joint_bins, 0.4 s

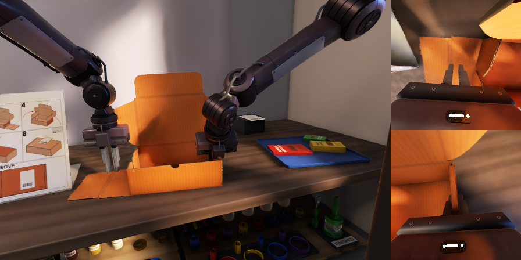R joints 40 22 -98 80 -18 -62 123, 433 -55 25, 50 -11 -86, -22 -98 0, 10. L joints 45 34 -72 61 -63 -26 92, 485 238 45, 0 0 -100, -22 -98 0, 13. Torso joints 945. Base. Camera -129 178 293, 92 -29 -26, -32 -95 -5

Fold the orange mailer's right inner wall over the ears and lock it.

128 128 128 128 128 128 128 18 128 127 128 126 128 129 127 14 128 128 128 128
